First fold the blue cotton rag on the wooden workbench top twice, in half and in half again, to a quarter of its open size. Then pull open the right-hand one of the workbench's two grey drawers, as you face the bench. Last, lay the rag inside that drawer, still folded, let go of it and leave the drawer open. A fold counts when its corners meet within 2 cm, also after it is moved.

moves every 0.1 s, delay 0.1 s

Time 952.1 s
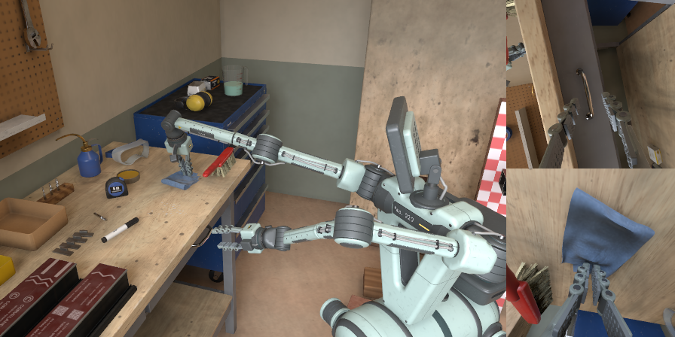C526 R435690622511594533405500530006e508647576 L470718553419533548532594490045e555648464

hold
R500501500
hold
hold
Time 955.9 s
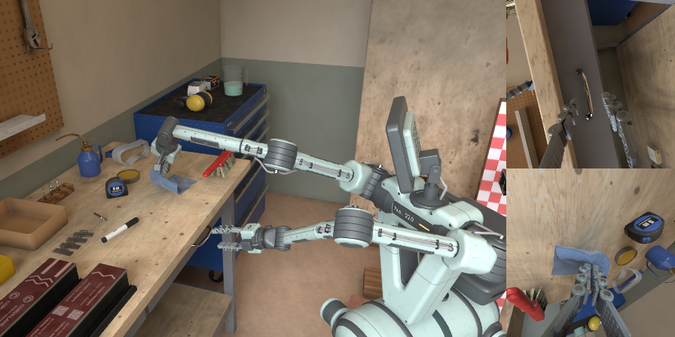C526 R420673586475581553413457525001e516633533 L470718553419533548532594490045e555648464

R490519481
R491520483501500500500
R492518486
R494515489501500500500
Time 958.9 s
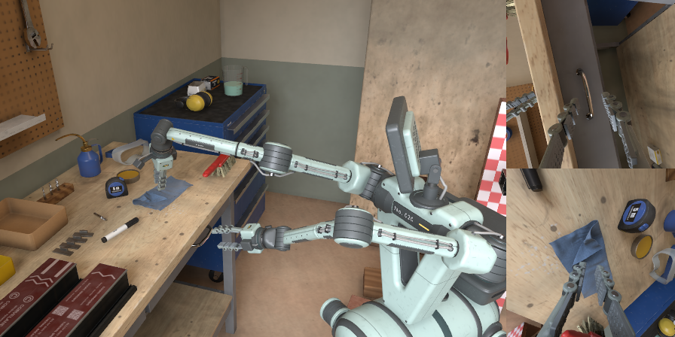C526 R419677576481590539459457580020e513637537 L470718553419533548532594490045e555648464

R505499504487523511500e507486500
R505499505487522511500e507486499
R505499505486522511500e507488497
R504499505487523511500e507489495
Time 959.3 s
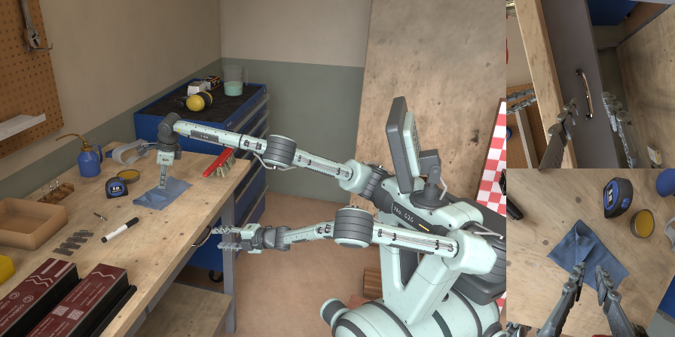C526 R421677578477593527497471596020e516631536 L470718553419533548532594490045e555648464

R504499505488522510500
R504499504489520509500
R503499504491515507500
R502499502494510505500
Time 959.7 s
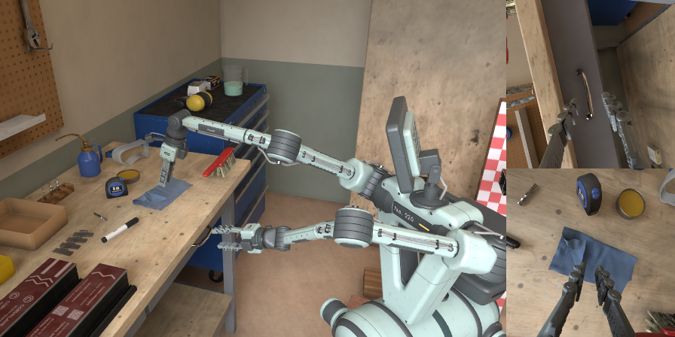C526 R423677581469593518532492594020e519627534 L470718553419533548532594490045e555648464

R501500501497505503500
hold
hold
hold
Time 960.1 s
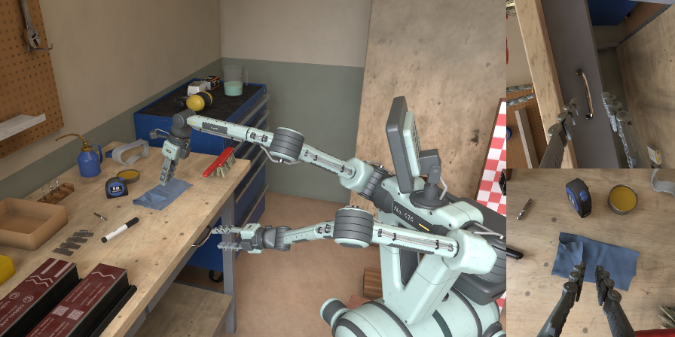C526 R424676581466593516541500591020e520625533 L470718553419533548532594490045e555648464

R499501501497498500510
R496502503492496501500
R493502505486493502500
R491503505483491503500
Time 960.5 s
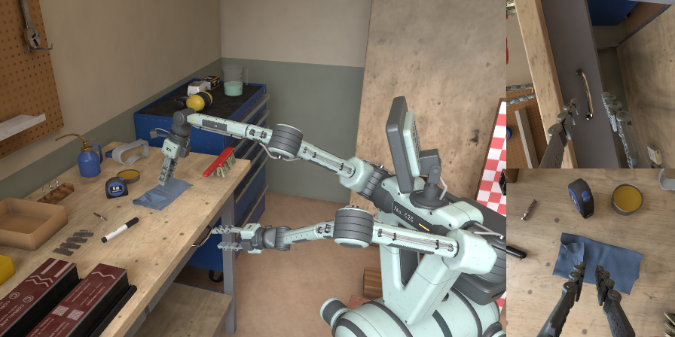C526 R423677582465593506537508592022e520624537 L470718553419533548532594490045e555648464

R490504506481490503500
R489504506479489503500
R489503506479489503500
R489503506479490504500
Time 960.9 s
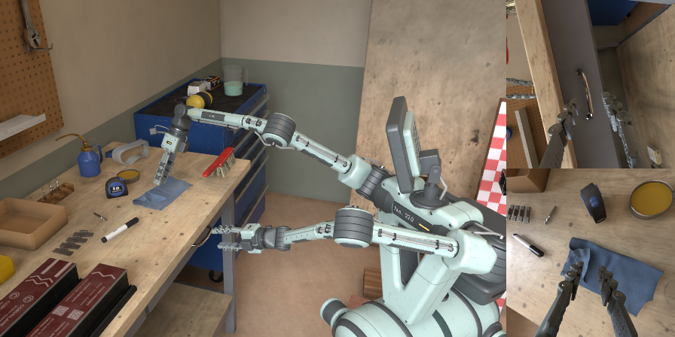C526 R418678584463589473522537590030e516624558 L470718553419533548532594490045e555648464

R490504505480491504500
R491505505482492503500
R491507502488494502500
R493511499494497502500
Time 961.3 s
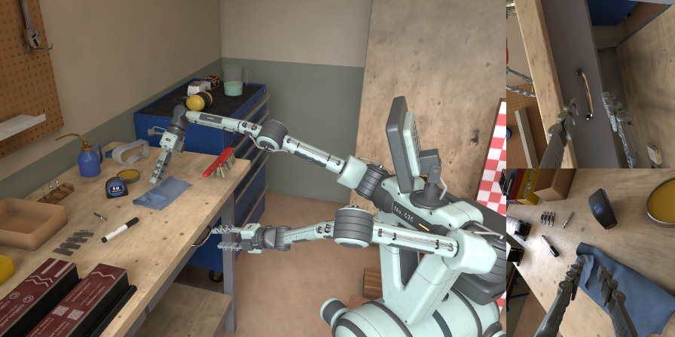C526 R414680587465576445509561579030e512638581 L470718553419533548532594490045e555648464

R494514495497499501500
R495513492e495512495
R496510491
R498504489
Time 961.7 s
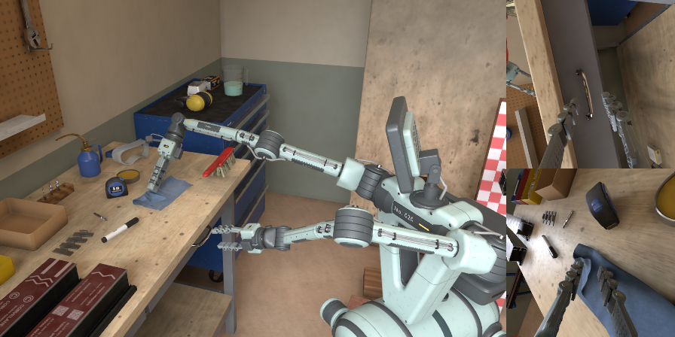C526 R411686584465573442507564577030e510649586 L470718553419533548533594490045e555648464

R499501490
R499501492
R499501495
hold
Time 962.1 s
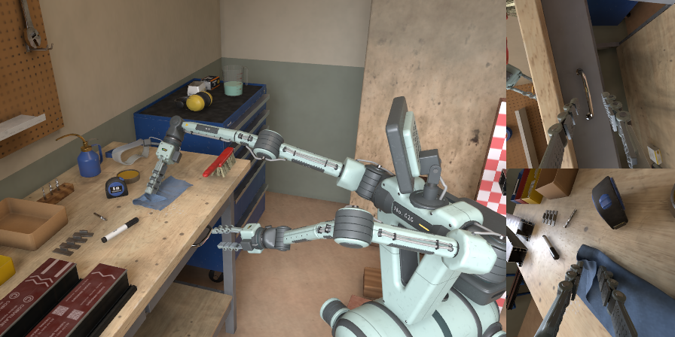C526 R411687580465573442507564577030e510646581 L470718553419533548532594490045e555648464

hold
hold
R499500498
R499500496500500500470
R499500496
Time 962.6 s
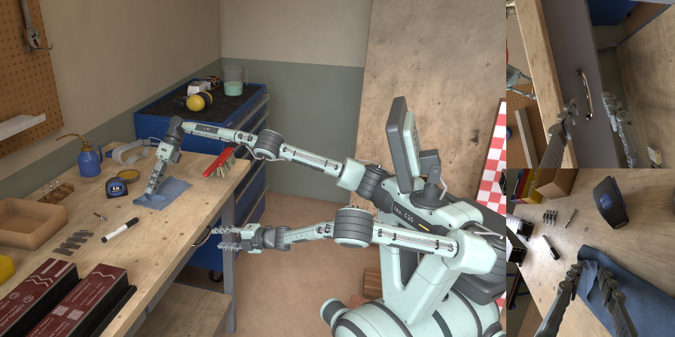C526 R411687580465573442507564577030e510646580 L470718553419533548532594490045e555648464

hold
hold
hold
hold
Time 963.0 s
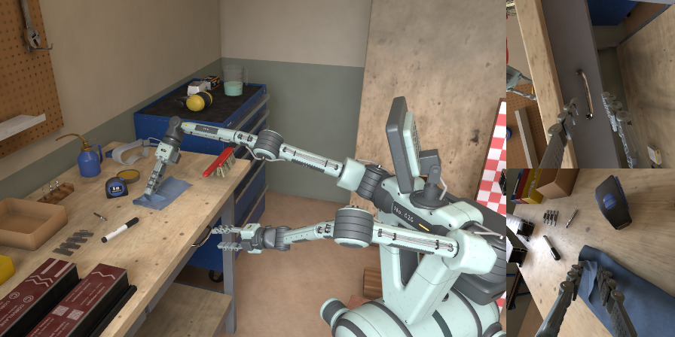C526 R410687579465573442507564577022e509646579 L470718553419533548532594490045e555648464

hold
hold
hold
R500501500
